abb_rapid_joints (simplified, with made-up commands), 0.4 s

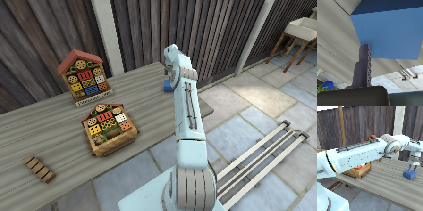R joints 35 75 19 33 -51 106 -117, 642 -344 71, -20 13 -97, 83 -51 -24, 69. Torso joints 530. Base. Camera 7 143 716, 57 -35 -74, -53 -85 0
MoveAbsJ [35.3,74.9,18.7,32.7,-50.7,106.3,-117.2], v10, fine, tool0;
g_MoveTo 68.8;
Set_torso [529.5];
Set_base [0.0,0.0,0.0];

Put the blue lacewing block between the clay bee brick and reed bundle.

MoveAbsJ [36.4,73.1,20.0,39.8,-48.7,99.5,-112.0], v80, fine, tool0;
Set_base [0.1,0.1,0.0];
